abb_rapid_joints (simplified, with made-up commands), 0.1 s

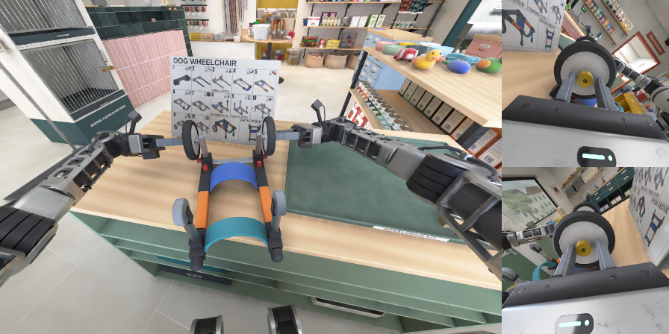R joints 65 35 -73 46 -14 80 -80, 565 -142 111, 1 100 0, 93 -1 -37, 37. L joints 56 28 -41 43 -42 87 -59, 567 140 111, -1 -100 0, -83 1 56, 37. Torso joints 278. Base. Head -7 43. Camera 122 -10 406, 72 -9 -69, -12 -99 0
T_ROB_R: MoveAbsJ [65.2,34.9,-72.9,45.7,-14.3,80.2,-80.5], v10, fine, tool0;
T_ROB_R: g_MoveTo 36.7;
T_ROB_L: MoveAbsJ [55.7,27.6,-40.6,42.6,-42.4,87.5,-59.2], v10, fine, tool0;
T_ROB_L: g_MoveTo 37.2;
Set_torso [277.9];
Set_base [0.0,0.0,0.0];
Set_head [-6.9,43.4];

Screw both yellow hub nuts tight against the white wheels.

T_ROB_R: MoveAbsJ [66.2,35.7,-75.6,46.7,-12.4,79.1,-62.9], v150, fine, tool0;
T_ROB_R: g_MoveTo 0.0;
T_ROB_L: MoveAbsJ [55.1,26.9,-38.2,42.6,-44.5,88.1,-76.7], v100, fine, tool0;
T_ROB_L: g_MoveTo 0.2;
